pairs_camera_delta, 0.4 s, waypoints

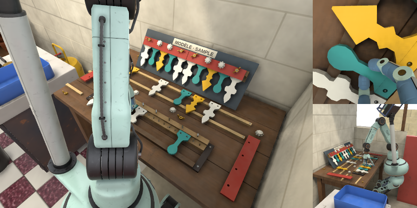R -149 27 878, -4 74 67, 62 -51 60, 68, tips 0 -95 140, 14 6 148, -14 7 148. Base. Camera 676, -2 -70 -71

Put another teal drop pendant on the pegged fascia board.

position x=+1 y=+0 z=-1 grip=+11 index index_x=+8 index_y=+4 index_z=-1 middle middle_x=-8 middle_y=+4 middle_z=-1 | base forward=+0 left=+0 turn_left=+0.0
